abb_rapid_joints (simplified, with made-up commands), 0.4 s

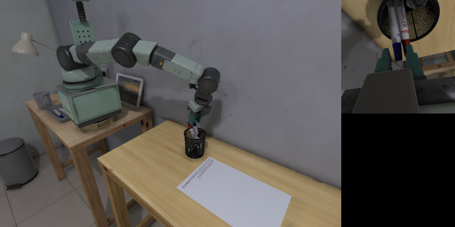R joints -12 78 31 42 -15 82 37, 535 246 153, -38 11 -92, -16 -99 -5, 29. Camera 997 -316 548, -66 60 -44, 69 73 -4
MoveAbsJ [-12.3,78.2,30.6,41.6,-15.3,81.9,37.4], v10, fine, tool0;
g_MoveTo 29.1;

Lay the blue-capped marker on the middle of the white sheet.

g_MoveTo 0.2;
